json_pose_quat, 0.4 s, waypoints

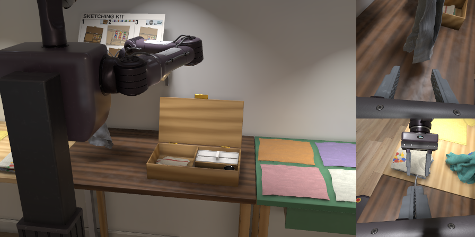R 486 80 343, -16 75 -64, 94 32 14, 2. L 468 211 204, 20 -76 -62, -97 -26 0, 50. Base. Camera -1003 -557 814, 92 16 -36, 17 -99 -1
{"right": {"position": [0.486, 0.080, 0.343], "rotation": [0.304, -0.505, -0.752, -0.295], "gripper": 0.002}, "left": {"position": [0.468, 0.211, 0.204], "rotation": [0.267, 0.713, -0.548, 0.347], "gripper": 0.050}, "base": [0.000, 0.000, 0.000]}

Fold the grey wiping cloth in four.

{"right": {"position": [0.480, 0.079, 0.344], "rotation": [0.331, -0.432, -0.796, -0.264], "gripper": 0.001}}
